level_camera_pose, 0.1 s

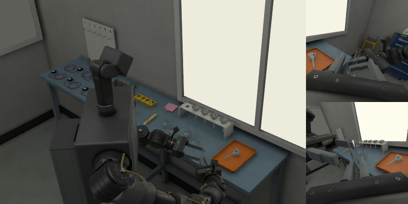R 155 1282 1456, -15 5 99, 99 0 15, 13. L 134 1240 1454, 92 22 -31, -32 0 -95, 64. Camera 1444, -4 54 84, 100 7 0
R539821614485505599599500515013 L533810613592522469468500405064

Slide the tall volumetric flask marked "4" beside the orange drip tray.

R539821614485505599599500515008 L540810611592523469468500405064
